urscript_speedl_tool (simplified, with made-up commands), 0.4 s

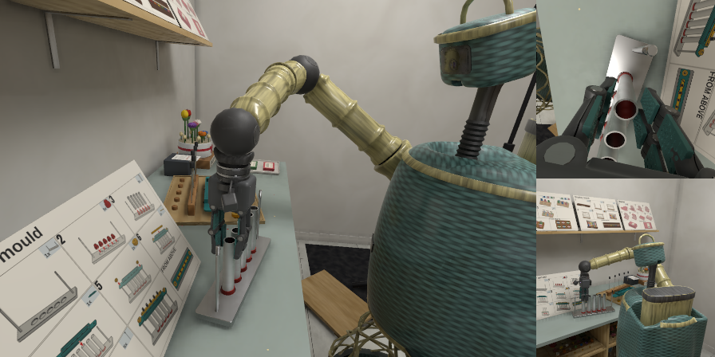R -52 337 512, -1 100 -1, -97 0 25, 34. Base. Camera 474, 3 35 94, 100 -8 0

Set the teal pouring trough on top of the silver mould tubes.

speedl(in_tool([-0.094, 0.037, -0.136, 0.00, 0.00, -0.08]), a=5)
rq_move(110)
set_base([0.000, 0.000, 0.000])
